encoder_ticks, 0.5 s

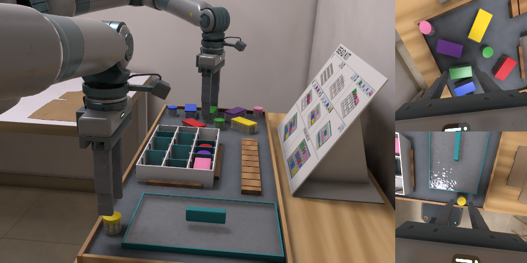R joints 98 45 -101 135 -89 82 -93, 431 -183 857, 0 0 -100, 5 -100 0, 45. L joints 109 70 -118 110 -88 78 -150, 523 454 833, 0 0 -100, -14 -99 0, 84. Torso joints 604. Camera 658 -803 1228, -13 93 -35, 99 15 4
3169,2558,902,3588,1031,2983,993,45,3283,2843,710,3300,1050,2939,342,84,604

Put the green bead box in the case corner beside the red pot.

3169,2558,902,3588,1031,2983,993,45,3280,2845,710,3303,1045,2934,344,59,604
